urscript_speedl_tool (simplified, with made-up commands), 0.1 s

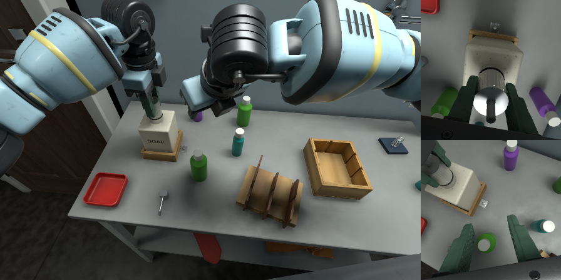R -16 304 344, -25 87 43, 86 -1 51, 43. L -147 354 408, 0 100 0, 17 0 98, 34. Base. Head -8 50. Camera 522, 0 77 64, 100 0 0

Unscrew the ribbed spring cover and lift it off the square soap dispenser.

right: speedl(in_tool([0.000, 0.000, 0.000, 0.00, 0.00, 0.00]), a=5)
right: rq_move(156)
left: speedl(in_tool([0.001, -0.005, -0.001, -0.01, 0.01, -2.06]), a=5)
left: rq_move(255)
set_base([0.000, 0.000, 0.00])
set_head([0.00, 0.00])
